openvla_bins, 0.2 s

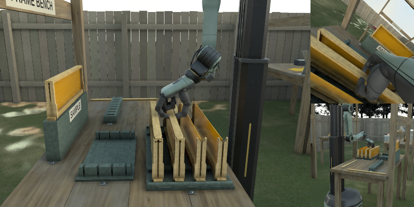R 61 57 1008, -5 97 25, -100 -4 -4, 9, tips 23 36 128, 24 74 131, 8 54 76, -13 51 68. Base. Camera 440, 0 -97 -26

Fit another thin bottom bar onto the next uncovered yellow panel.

128 127 128 128 128 128 23 127 127 128 128 130 128 128 128 128 128 128 128 128 128 128
